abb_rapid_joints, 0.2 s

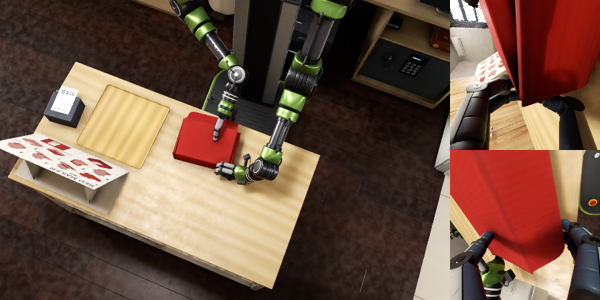R joints -56 -18 99 -66 -61 -87, 380 -19 854, 42 2 -91, -89 19 -41, 109, tips 0 -62 146, 12 63 147, -12 66 146. L joints -4 16 51 31 -62 -98, 546 11 823, 9 -92 -37, 7 38 -92, 0, tips 0 4 128, 12 -5 130, -12 -6 130. Torso joints 747. Base. Camera 1019 182 2548, -31 -9 -95, -32 95 1
T_ROB_R: MoveAbsJ [-55.8,-17.8,98.6,-65.8,-61.2,-87.0], vmax, fine, tool0;
T_ROB_R: g_MoveTo 109.5;
T_ROB_R: Set_thumb [0.0,-62.0,145.8];
T_ROB_R: Set_index [11.5,63.0,146.6];
T_ROB_R: Set_middle [-11.5,66.2,145.7];
T_ROB_L: MoveAbsJ [-3.9,16.2,50.9,31.2,-61.6,-98.4], vmax, fine, tool0;
T_ROB_L: g_MoveTo 0.0;
T_ROB_L: Set_thumb [0.0,3.7,128.3];
T_ROB_L: Set_index [11.5,-4.6,130.3];
T_ROB_L: Set_middle [-11.5,-6.0,130.2];
Set_torso [747.1];
Set_base [0.0,0.0,0.0];

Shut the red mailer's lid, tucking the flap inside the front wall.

T_ROB_R: MoveAbsJ [-50.3,-15.6,102.6,-57.1,-60.3,-99.3], vmax, fine, tool0;
T_ROB_R: g_MoveTo 106.7;
T_ROB_R: Set_thumb [0.0,-61.5,146.0];
T_ROB_R: Set_index [11.5,62.8,146.6];
T_ROB_R: Set_middle [-11.5,63.0,146.9];
T_ROB_L: MoveAbsJ [-3.9,16.1,51.0,31.2,-61.6,-98.4], vmax, fine, tool0;
T_ROB_L: Set_thumb [0.0,3.4,127.9];
T_ROB_L: Set_index [11.5,-3.4,130.1];
T_ROB_L: Set_middle [-11.5,-5.3,129.9];
Set_base [0.2,-0.1,0.0];
